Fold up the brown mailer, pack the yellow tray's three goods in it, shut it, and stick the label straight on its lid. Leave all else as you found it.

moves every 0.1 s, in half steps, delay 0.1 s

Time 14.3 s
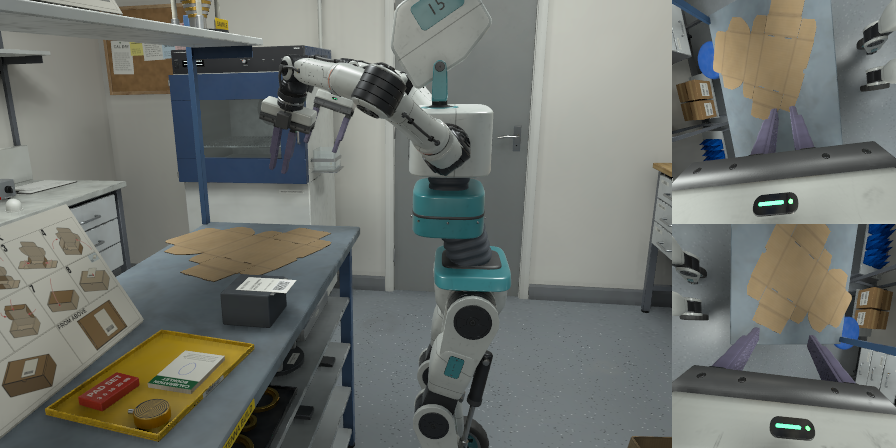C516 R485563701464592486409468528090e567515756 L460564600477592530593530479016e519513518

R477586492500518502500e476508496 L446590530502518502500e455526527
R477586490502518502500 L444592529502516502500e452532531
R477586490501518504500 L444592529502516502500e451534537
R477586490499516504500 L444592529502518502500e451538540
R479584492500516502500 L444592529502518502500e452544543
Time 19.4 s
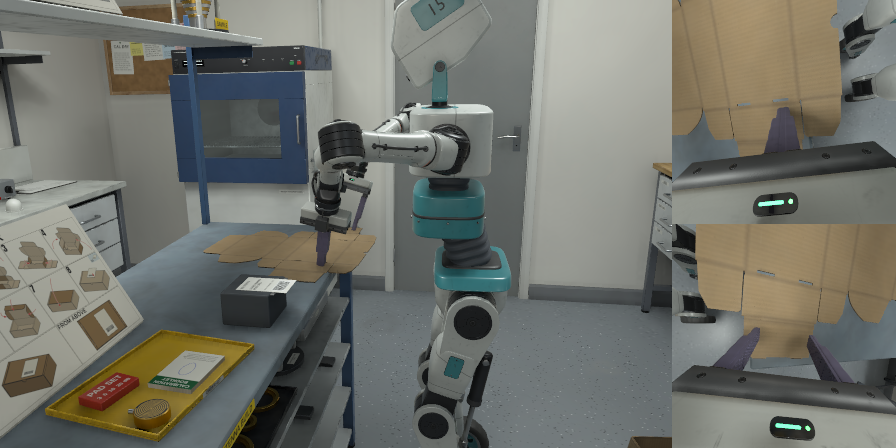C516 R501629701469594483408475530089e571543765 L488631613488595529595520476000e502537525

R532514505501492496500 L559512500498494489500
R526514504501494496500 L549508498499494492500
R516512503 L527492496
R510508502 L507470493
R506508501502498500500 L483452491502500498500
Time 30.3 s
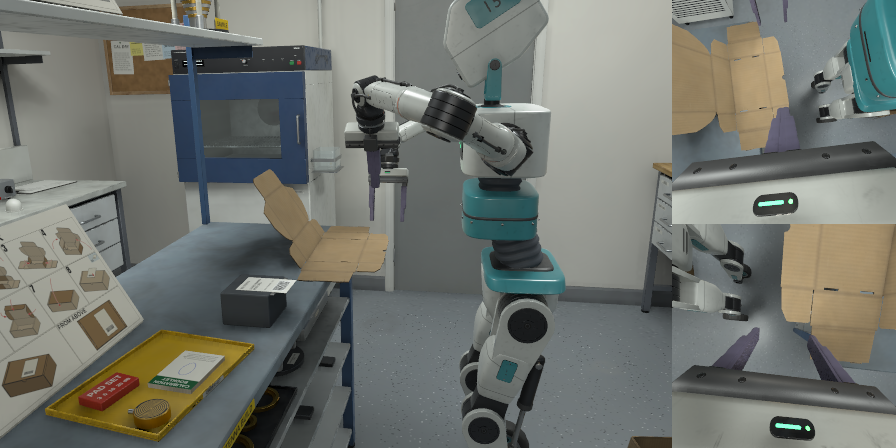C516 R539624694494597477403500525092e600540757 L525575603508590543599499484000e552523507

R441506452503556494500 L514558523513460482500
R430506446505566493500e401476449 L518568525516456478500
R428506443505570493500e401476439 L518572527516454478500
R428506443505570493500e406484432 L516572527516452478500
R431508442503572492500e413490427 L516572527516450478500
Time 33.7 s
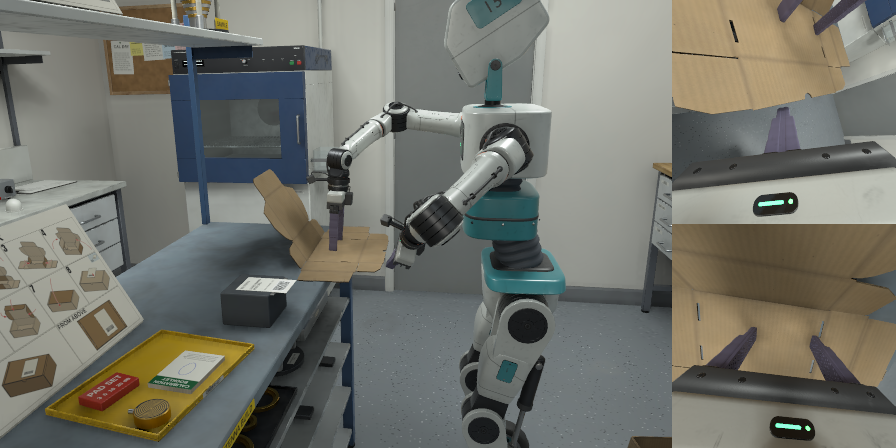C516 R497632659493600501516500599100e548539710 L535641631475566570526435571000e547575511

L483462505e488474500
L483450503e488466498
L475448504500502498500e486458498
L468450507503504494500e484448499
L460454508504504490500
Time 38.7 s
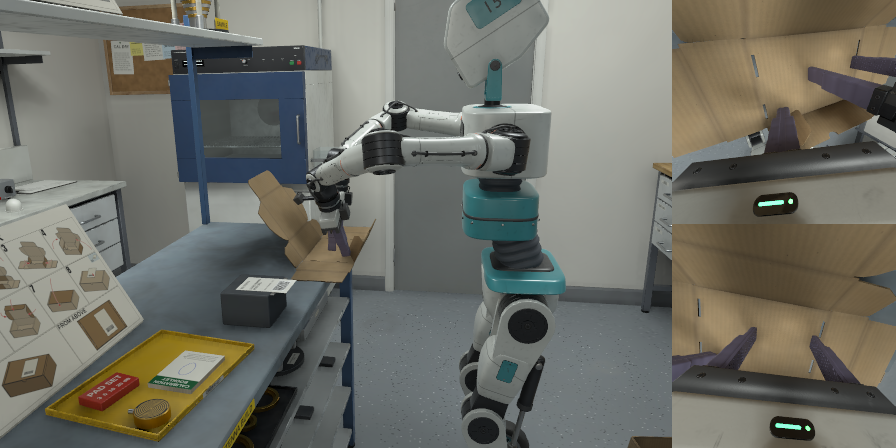C516 R496632659493600501517500599100e548538710 L505629626524590535515461591000e524544540

L484478489503498505500
L465462476507498509500
L463442467510496512500e523474449
L465430464514496514500e530468440
L465434464517494517500
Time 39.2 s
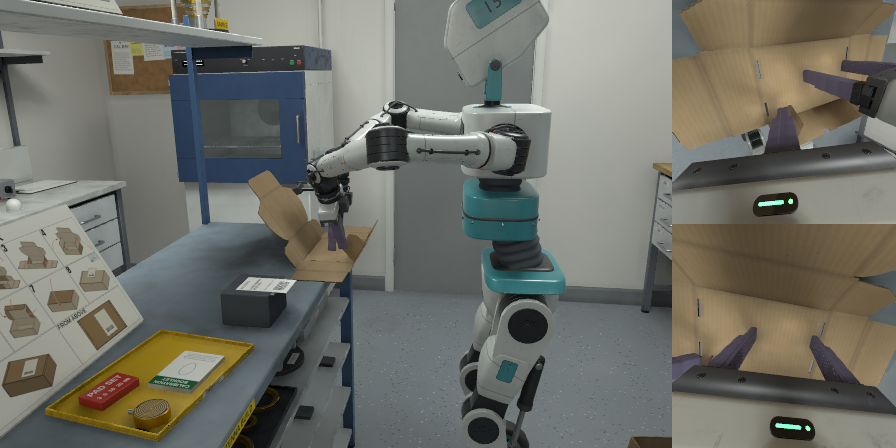C516 R496632659493600501517500599100e548538710 L502623624519590538516459589000e526540534

L462454461521494520500
L443492454527494523500
L424528447529494523500
L413550441531492521500
L410556443531492521500
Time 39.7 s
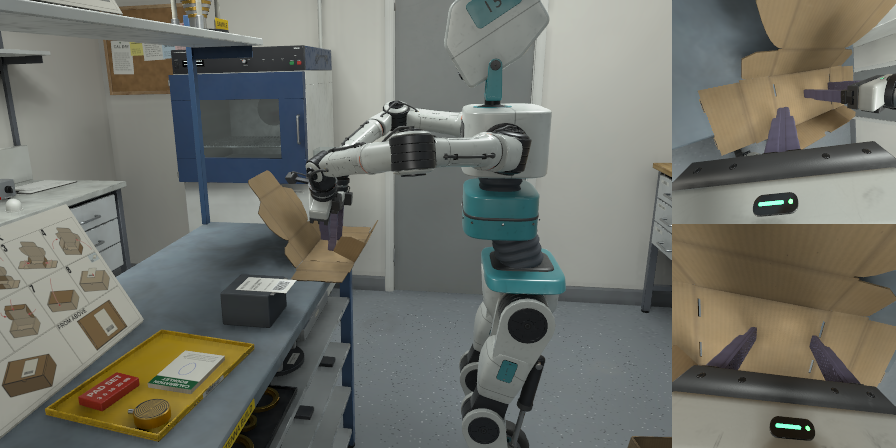C516 R496632659493600501517500599100e548538710 L490612612500583557521445581000e537543516

L408552454527494519500
L409544475522496512500e489558520
L418536503517500505500e468546547
L432528529514502498500e459544566
L461518550507504493500e465538565
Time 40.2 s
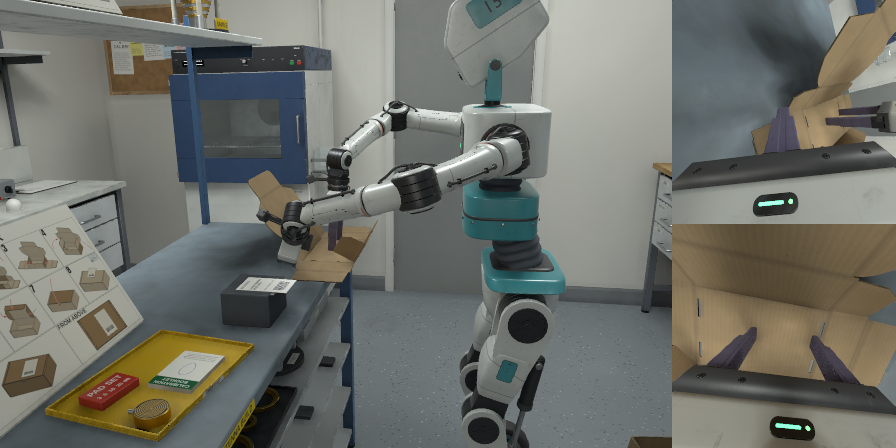C516 R496632659493600501517500599100e548538710 L464626601486564576526429565000e537560517

L494512558500504490500
L529506543493502491500
L555502523490502496500
L571502512488500502500
L573502512485496506500
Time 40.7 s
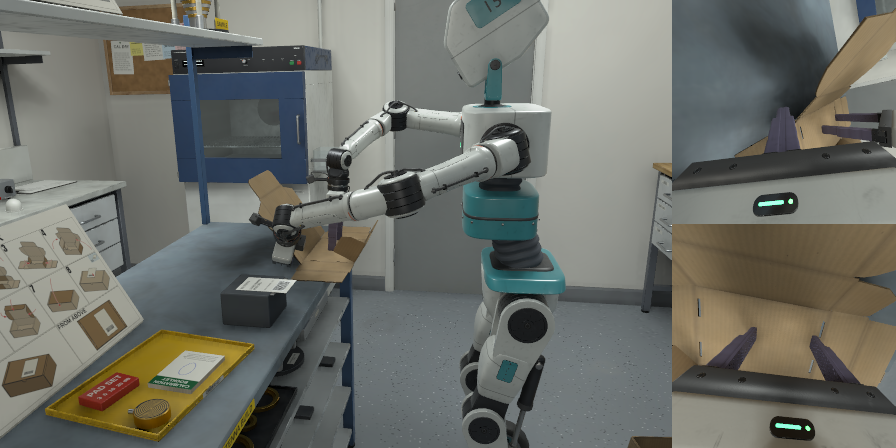C516 R496632659493600501517500599100e548538710 L466628612492564576524427564000e533564524

L567502525484494510500
L558502542484494513500e499444492
L541502558481494515500e473432528
L520500564480494513500e460432558
L497500564483494507500e457448574
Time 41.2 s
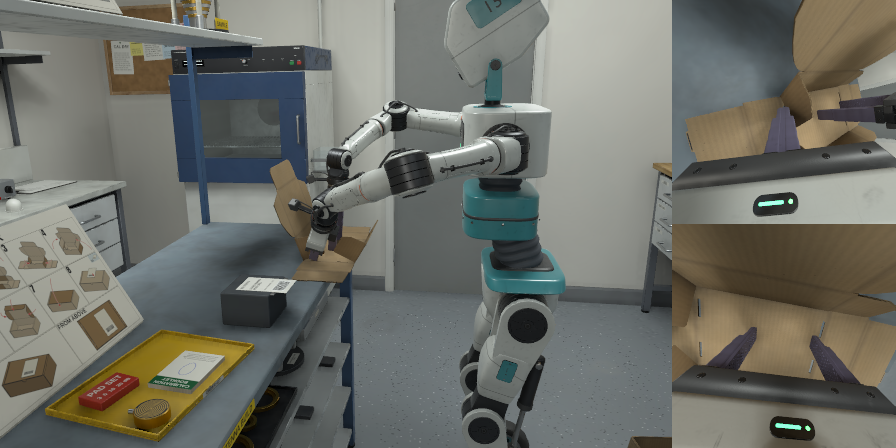C516 R496632659493600501516500599100e548538710 L482628621480574565527441576000e534550520

L482502558485496504500e463464575
L477504543488498502500
L481500527492498501500
L495490505
L509480485502500500500
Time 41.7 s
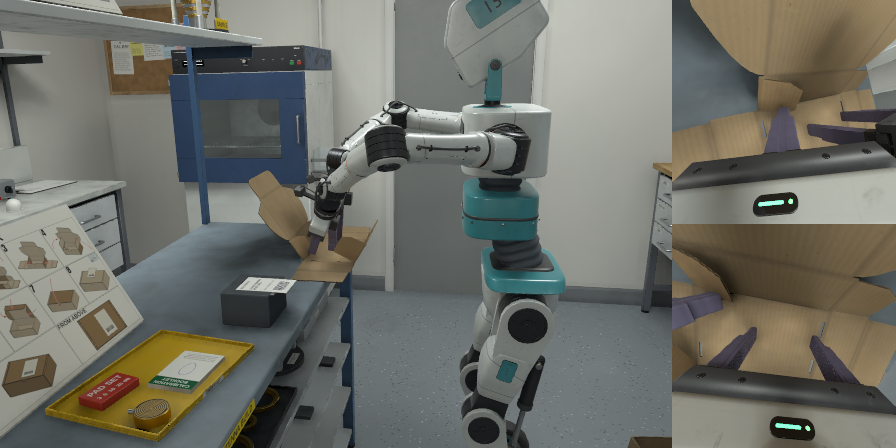C516 R496632659493600501516500599100e548538710 L479628634475581554527453584000e525541537

L518462464506502499500
L522446453507502497500
L517432456507502495500
L510428465507504493500
L502442474505504495500e524488467
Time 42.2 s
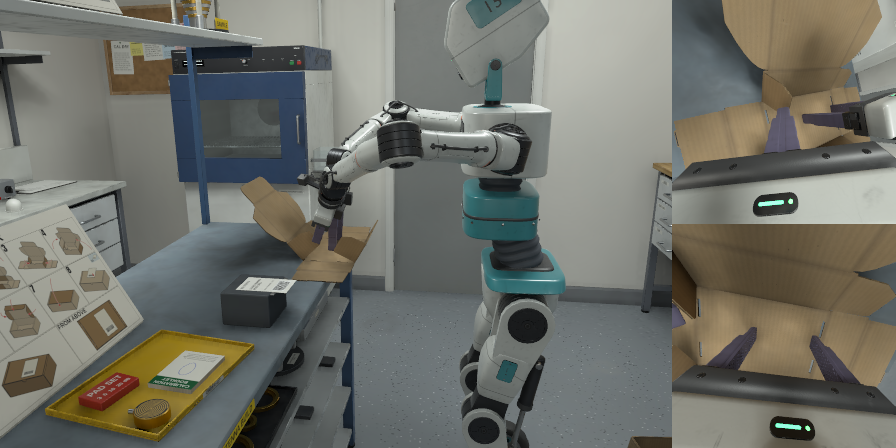C516 R496632659493600501516500599100e548538710 L483616625476578557527449581000e532538524

L500462486503502496500
L499484494
L498496498
hold
hold
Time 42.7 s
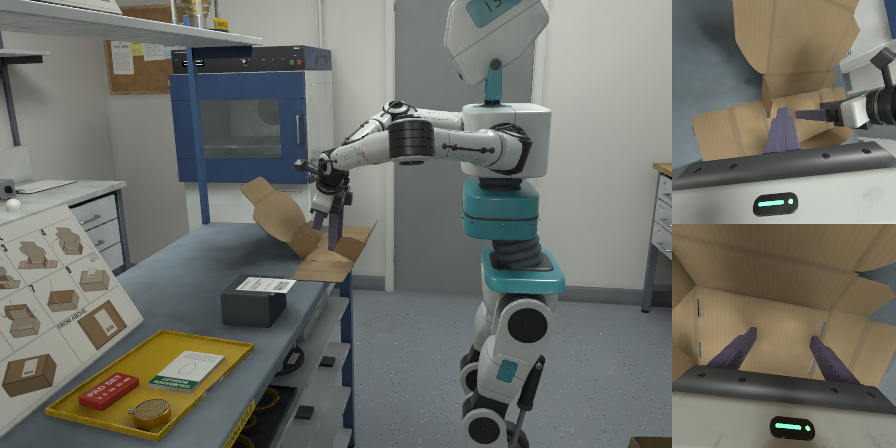C516 R496632659493600501516500599100e548538710 L484607621479577560527446580000e536536519

L498502502
R504514503500500500460 L498502502500500500540
R502506502500500500460 L498502502500500500540
R503490505498502500460 L500500502500500500540
R507466509494504501500 L502500502498500498540
R513440516487504504460 L508496512487500496540
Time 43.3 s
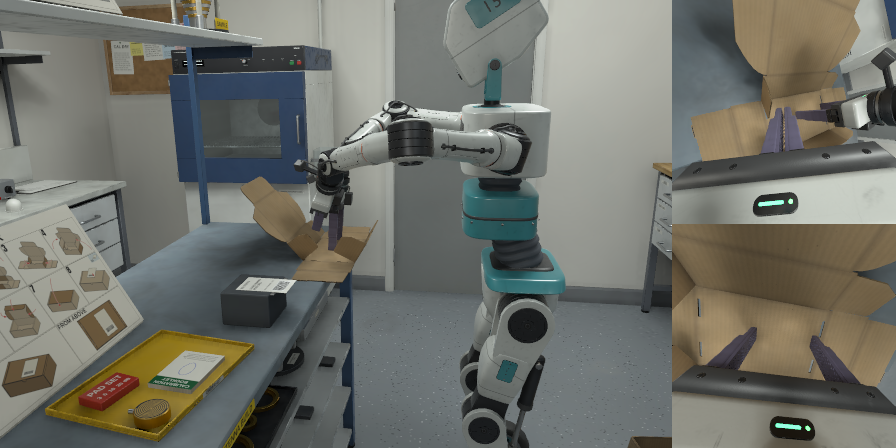C516 R496632659493600501517500599100e549538710 L484607621479577560527446580004e536536519

R524426526481502507460 L516492527471500491540
R537426535476500508460 L522494540456498487540
R550434539475500506460e575478596 L527500547444498485525
R566454539479500505466 L525516547441498486500
R586480541485498504500 L517540541449498490500
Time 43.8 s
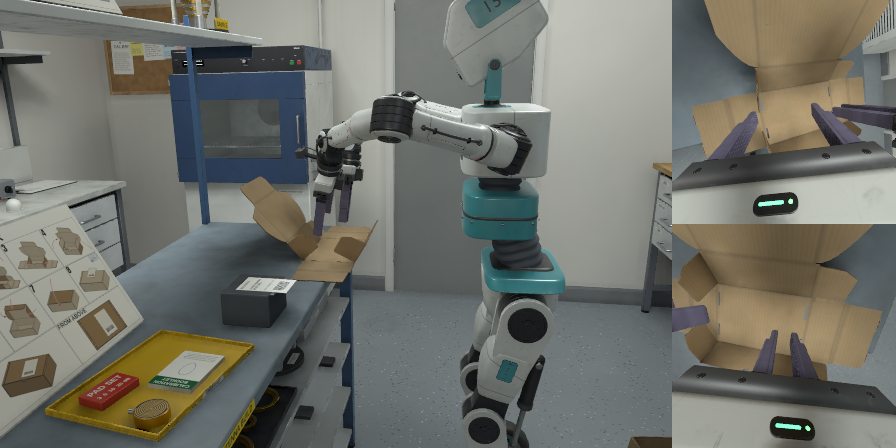C516 R504613666486598483519519596016e563530732 L488606629488594533522470593100e527525540

R601502541491498503500 L511562532463498494500e485512627
R608514544494500499500 L507576521476500496500e491526592
R601530539490500498500 L502578511486500498500
R582550530482498501500 L499576504
R547564520475498502500 L498564502
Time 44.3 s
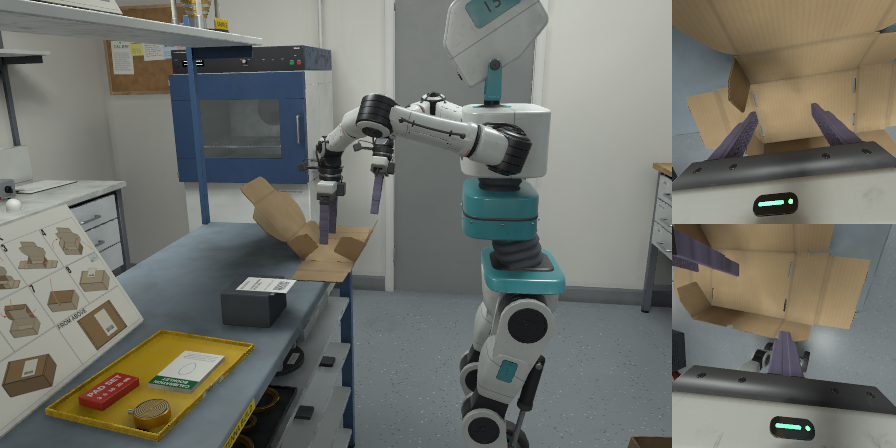C516 R530614677483595473517530594000e589535752 L491622637494600501520500598100e523528571

R507570509471498505500e551546521 L500548500
R468558507476498508500e513530506 L500532500
R439534512488502510500e481516495 L500522500
R424516508e454504486 L500518500
R419508499501500496500e425498473
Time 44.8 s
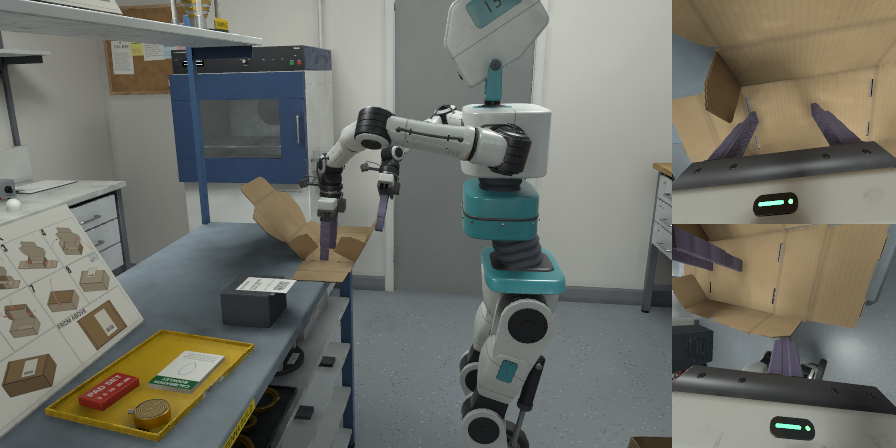C516 R532628681479586454514549586000e599545757 L491632637494600501519500598100e522534573

R426506484503496482500
R427510466503494472500 L500520500
R452506445503492468500
R474500435505494472500
R494498436506496479500
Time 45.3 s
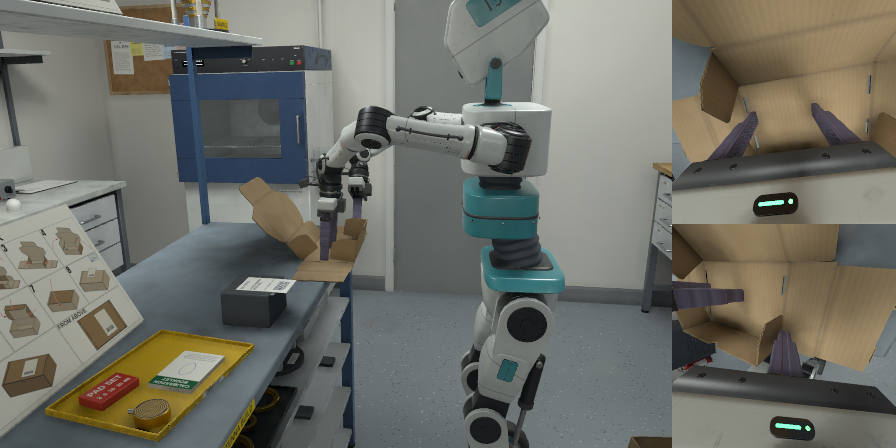C516 R513630676493588454517547587000e574545745 L491632637494600501519500598101e521534573

R510498441507498485500e458484459
R515500456505500493500
R512498474503500496500
R503492496500500500500
R489478520497502506500
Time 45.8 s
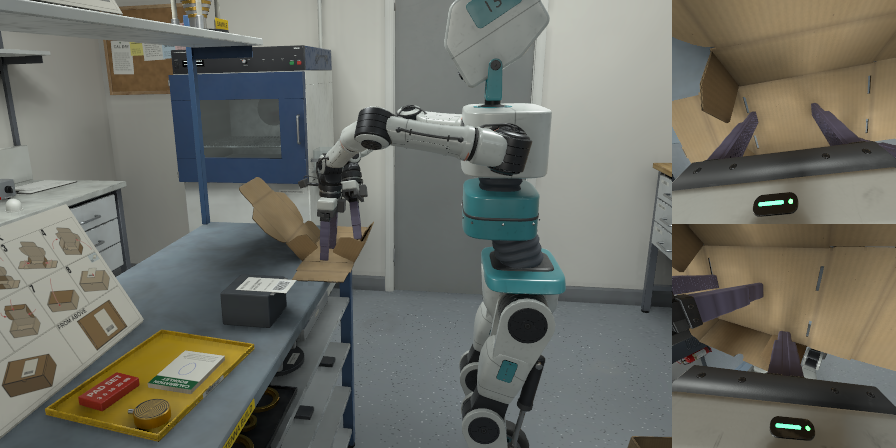C516 R514629661508591459521539590000e563543735 L491632637494600501519500598101e521535573

R478460537496502512500
R478440545495502515500
R485426544492504521500
R496420538489508527500e580474556
R509430534484508536500e603490564
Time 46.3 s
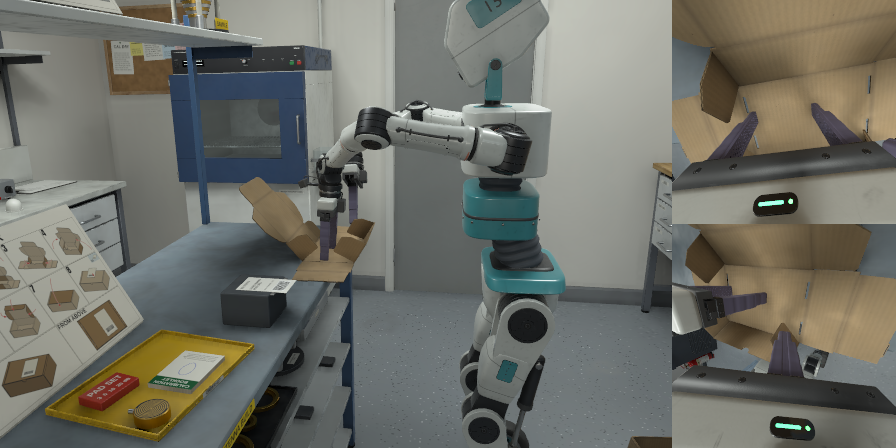C516 R511616670496589455518545587000e573539743 L491632637494600501519500598101e521535573

R515444533476510545500e629516568
R504470539475510542500
R482506550481506531500
R455540562487504518500
R438562571494502511500
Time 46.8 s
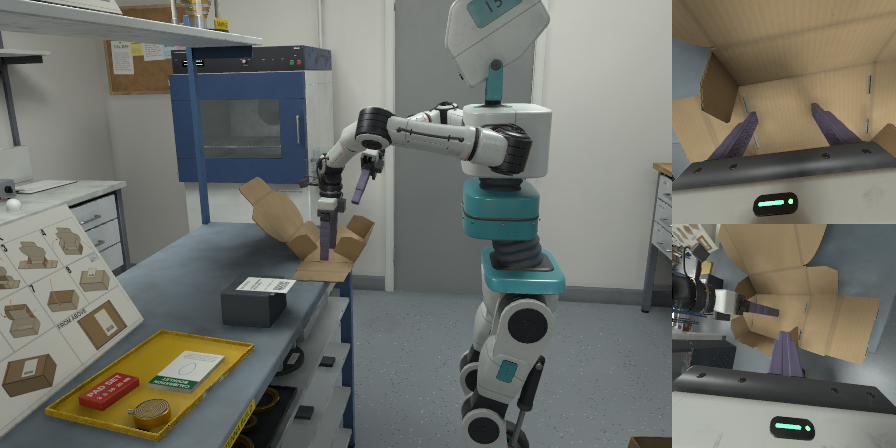C516 R512604681462572442506564576000e601544757 L491632637494600501519500598101e521535573

R429570571497500506500
R426570569497500504500
R421564558495502505500
R418552543491500505500
R417538523489498502500e427542462
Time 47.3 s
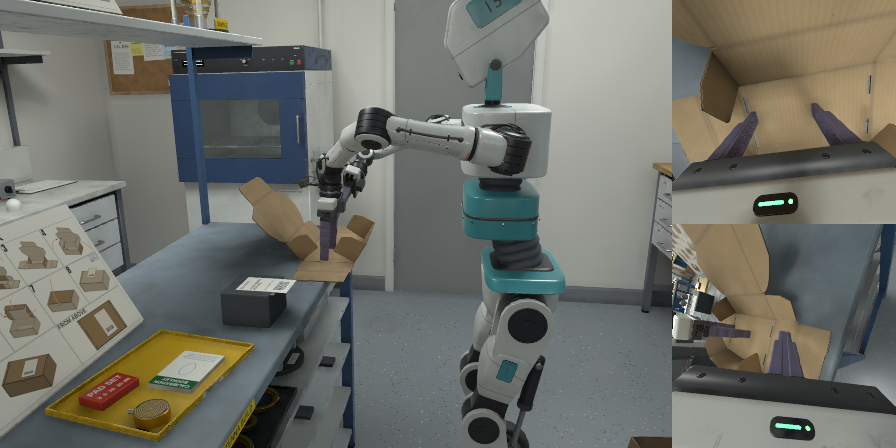C516 R493621699457566438502569573000e592555755 L491632637494600501519500598101e521535573

R421526501490498500500e425542453
R439518476492498497500
R469514454495496491500
R502506450502496490500
R537504445506496491500
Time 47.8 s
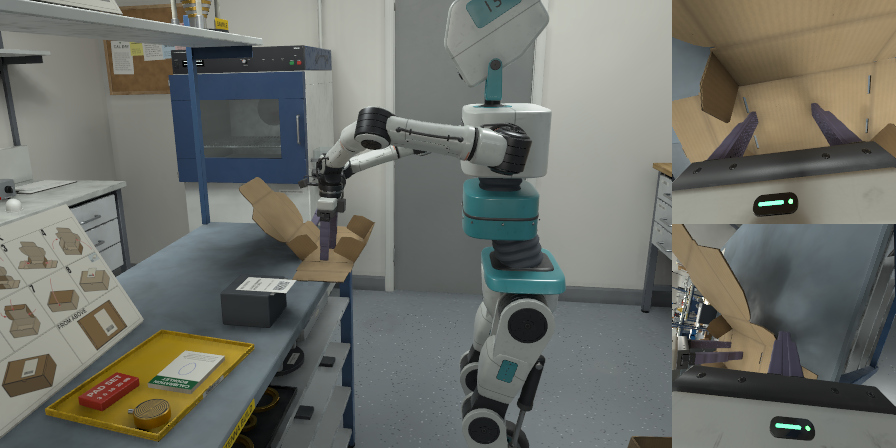C516 R477628698460561432501575567000e575564744 L491632637494600501519500598100e521534573

R564508444510498491500
R488508510498498500500 L496502499
hold
hold
hold
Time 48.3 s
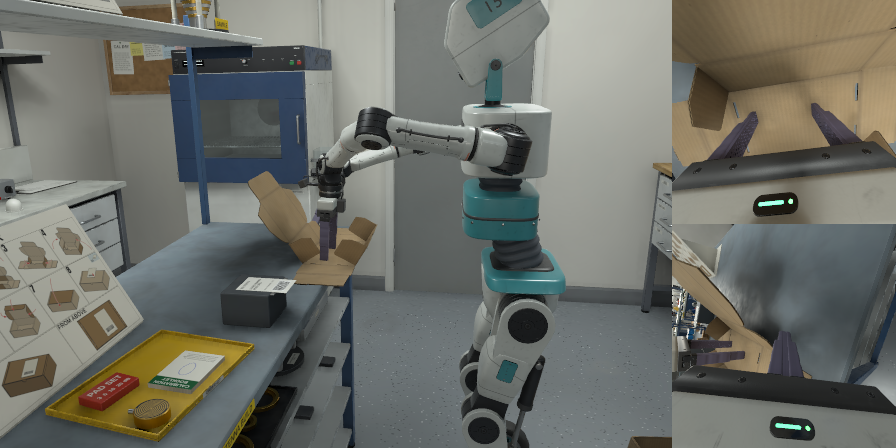C516 R477628695462563432503574567000e575564744 L491632636494600501520500598100e522534572

R504498503 L502502502
R499502504
R495502503 L500504502
R489500502498498498500 L500508500
R483502503 L500512500500498500500
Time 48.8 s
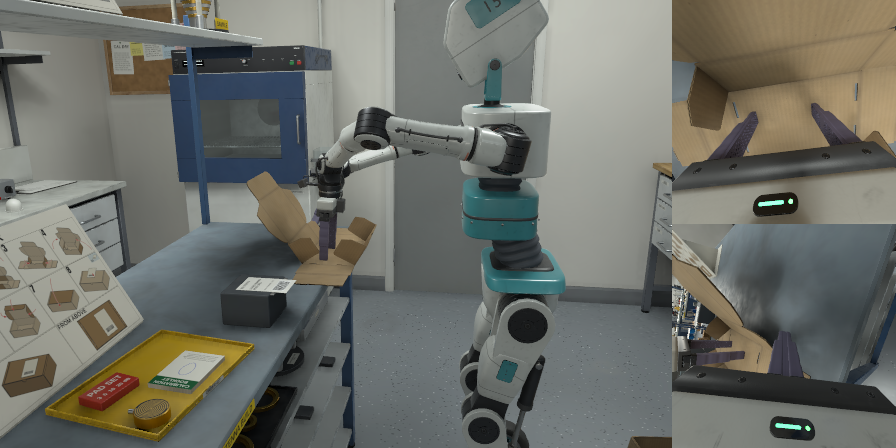C516 R477627696461563432503574567000e575564744 L490632637494600501520500598100e521534573

R480504501496498497500 L500516498
R480504497497496495500 L500518498500498502500
R482504489499496494500 L500520498
R482504475501498494500 L500520498500498500500
R487506465503498492500
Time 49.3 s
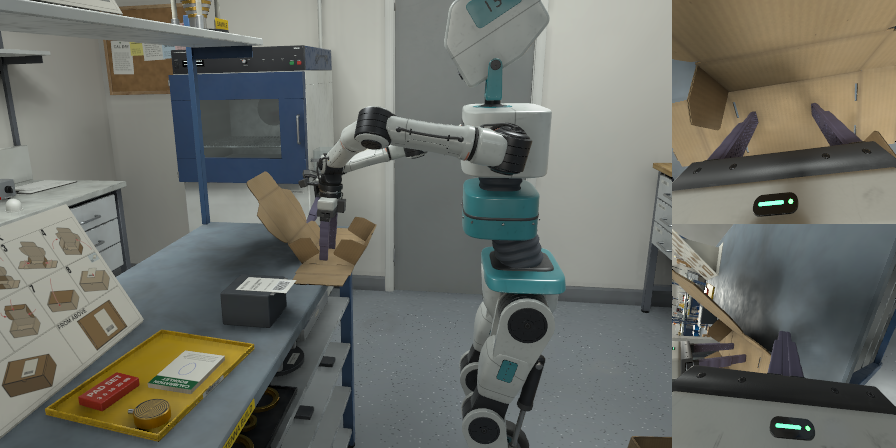C516 R473628695466562430503576566000e567566737 L490632637492600501519500598100e521534572

R495504459503498492500
R509504461505500497500
R527504470
R546502481506502501500
R561502486508502503500
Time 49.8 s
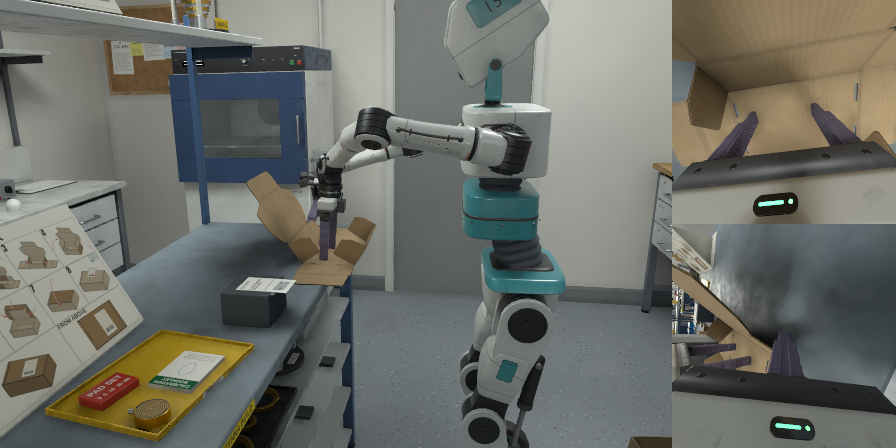C516 R474628685469566432505573568000e567564737 L490632637493600501519500598100e521534572

R570504481507504505500
R570510471511504508500
R556508457515506509500
R538504443519508509500e505448509
R519502436521506508500e470432487
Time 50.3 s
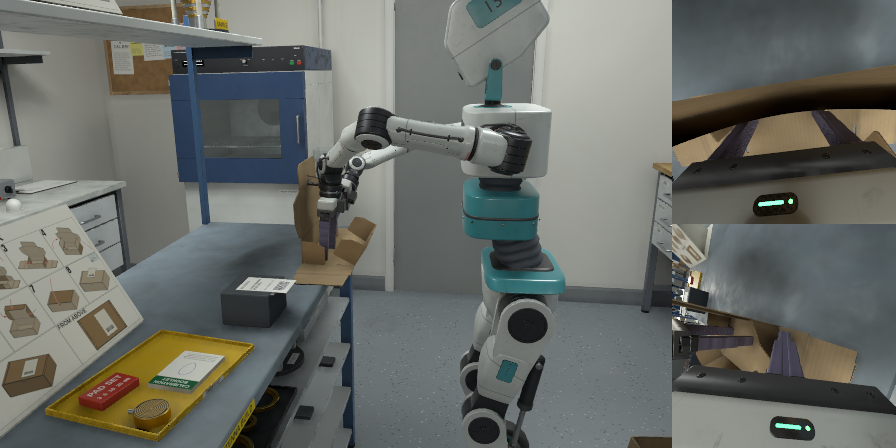C516 R489628680462569439504567574000e581558749 L490632637493600501519500598100e521535572

R497500433522506504500
R475502441522506502500
R461502453518504499500
R459502467512504498500
R467500478507502497500
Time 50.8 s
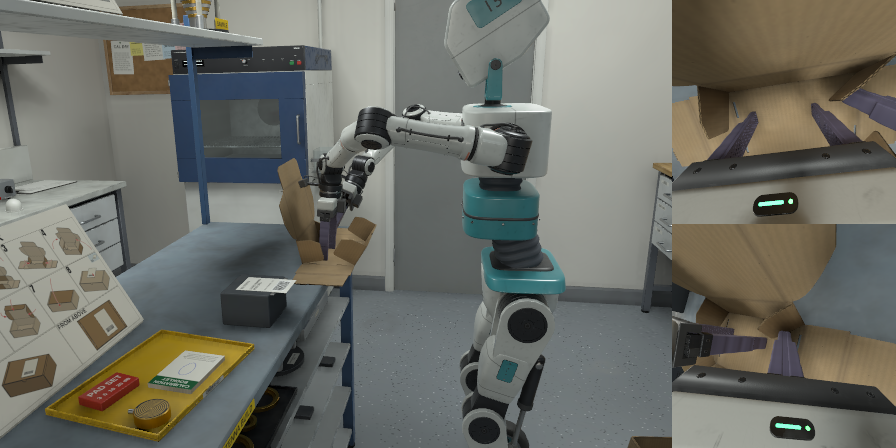C516 R489628663455578457506550586000e568543739 L490632637493600501519500598100e521534573

R483498491
R505488507500500500500
R523472520498500502500
R536454530494500501500
R537440533492498499500e557476546
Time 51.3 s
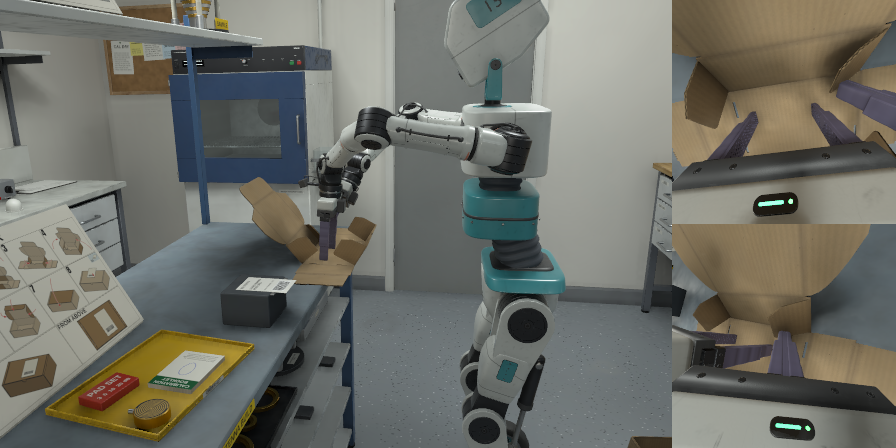C516 R488625662455580460507548587000e566541738 L490632637493600501519500598100e521534572

R527430531490496496500e554480539
R516434525492496497500e542486527
R509452518494498497500e528494517
R503472509496498497500e515496509
R499490504
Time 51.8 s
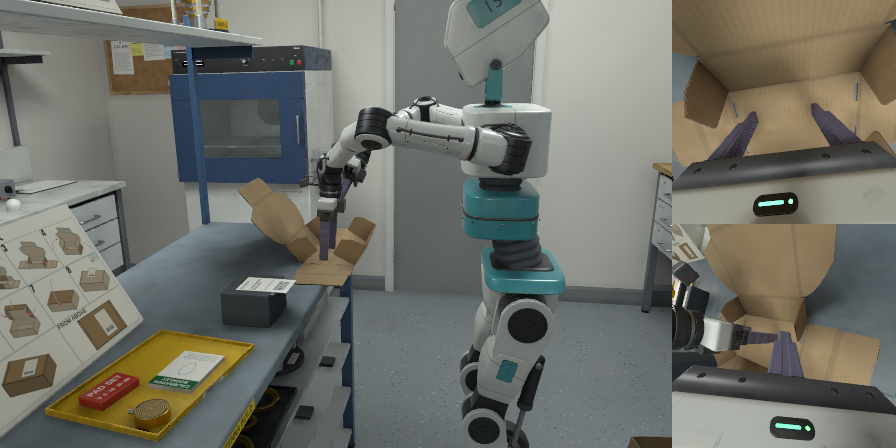C516 R495608669457577454506554584000e579537747 L490632637493600501519500598100e521535572

hold
hold
hold
hold
R496504501
R495506503
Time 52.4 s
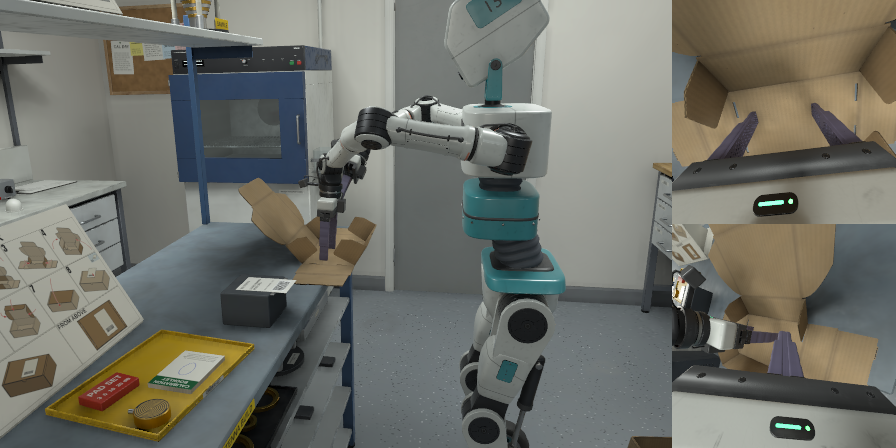C516 R495607670458577453506554584000e580536748 L490632637493600501519500598100e521535572

R496504501
hold
hold
hold
R506508515500500500540
R517514533500500498540
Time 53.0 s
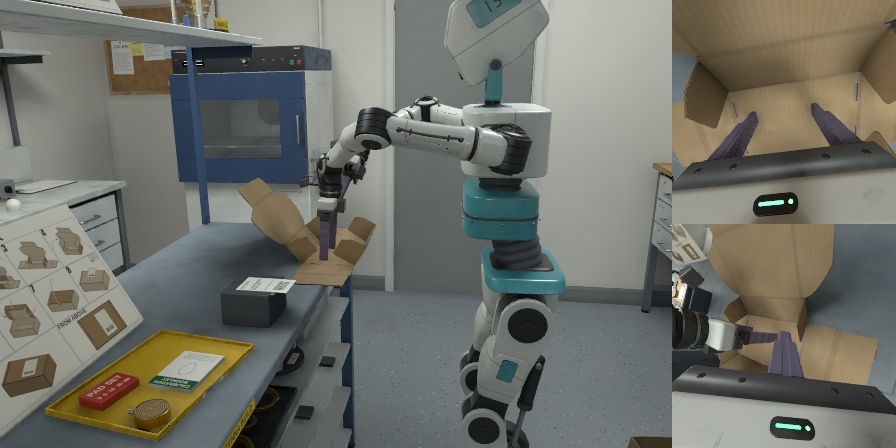C516 R495607670457577453506554584000e580537748 L490632637493600501519500598100e521535572

R535524560500500498540
R547532581500500498540
R555540594499500496540e587526539
R557540599501500496522e586522531
R558540601501500496500
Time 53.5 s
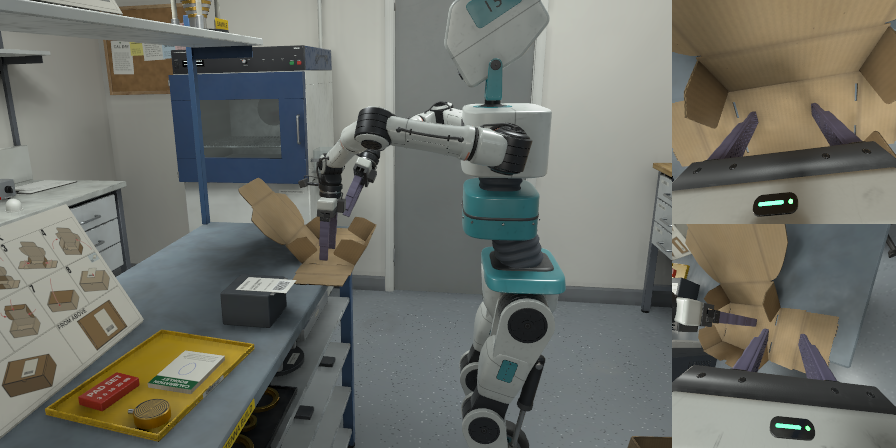C516 R506614690459578453507555584060e595542756 L490632637493600501519500598100e521534572

R561542599501500494500
R562548593502500488500
R561556583503500482500
R552568563504500478500
R538578541503500480500
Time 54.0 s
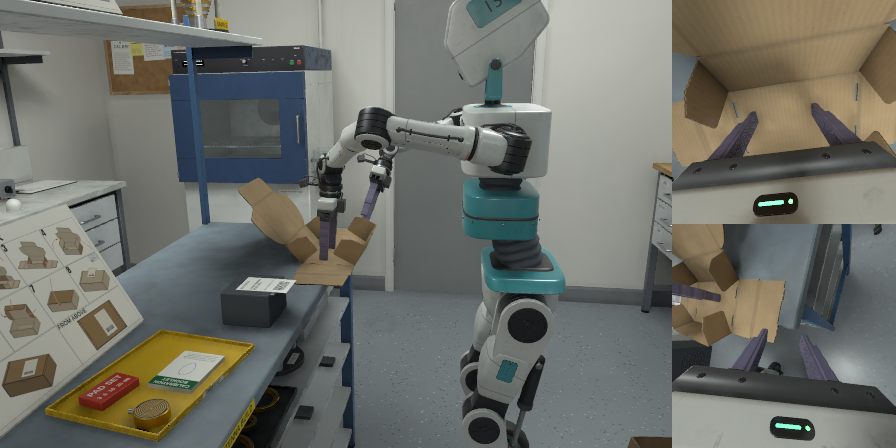C516 R524627715466582454512552584060e615548760 L490632637493600501519500598100e521534572

R516582513502500486500
R498576489501500494500e458506497
R487556465496500499500
R484532453494500501500
R487506455494500501500
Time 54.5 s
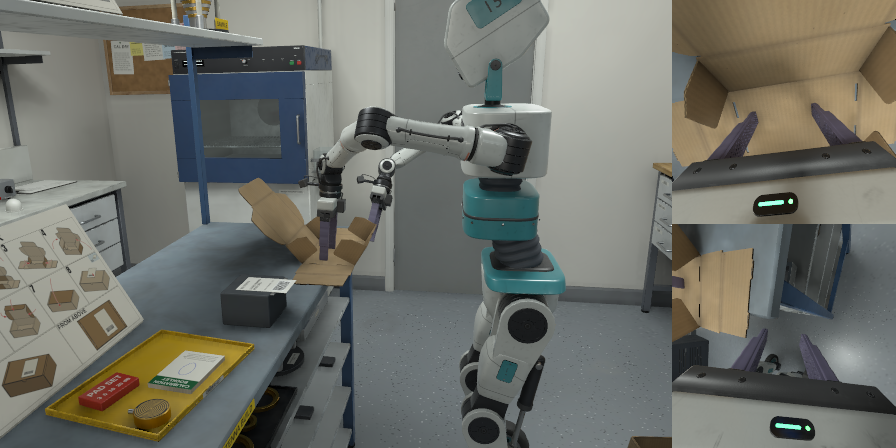C516 R526644714473584453516552584060e608551759 L490632637493600501519500598100e521535572

R489480466491500503500
R493458479489500502500
R494446485489500502500
R491438478489500502500
R488436476489500502500
